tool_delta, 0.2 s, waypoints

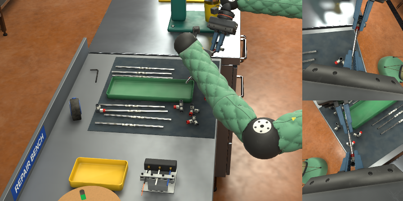R 213 1012 1694, -33 77 -55, -85 1 53, 12. L 161 1021 1611, 37 72 58, 85 -1 -52, 7. Camera 1990, -3 60 80, 100 5 0

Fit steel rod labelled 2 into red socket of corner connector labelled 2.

R500500499500500500488 L502500501500500500493
